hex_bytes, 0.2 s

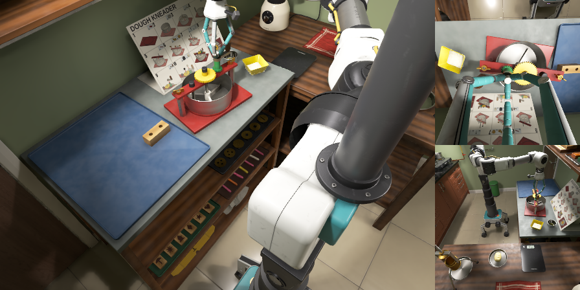R -33 630 949, -5 100 -2, -94 -5 -33, 11, tips 0 -12 198, 11 6 198, -10 6 198. Base. Camera 1677, -4 78 63, 100 5 0

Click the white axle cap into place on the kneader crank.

7F77FC80C800800800FFF80D7FF7FC8008008007F87F1800800800800
